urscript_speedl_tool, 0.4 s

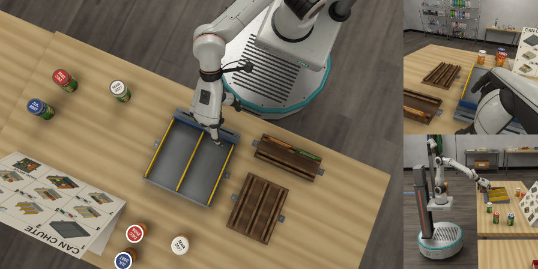R 93 1116 214, 43 88 -21, -45 1 -89, 73, tips 22 3 177, 22 131 178, 8 62 106, -14 57 94, -30 55 85. Base. Camera 1220, 1 99 16, 100 -1 0

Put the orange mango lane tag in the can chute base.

speedl(in_tool([0.158, -0.056, 0.125, -0.12, -0.01, 0.15]), a=5)
rq_move(167)
set_thumb([0.000, 0.037, -0.001])
set_index([0.000, -0.044, 0.000])
set_middle([0.000, 0.000, 0.000])
set_ring([0.000, 0.000, 0.000])
set_little([0.000, 0.000, 0.000])
set_base([0.000, 0.000, 0.000])
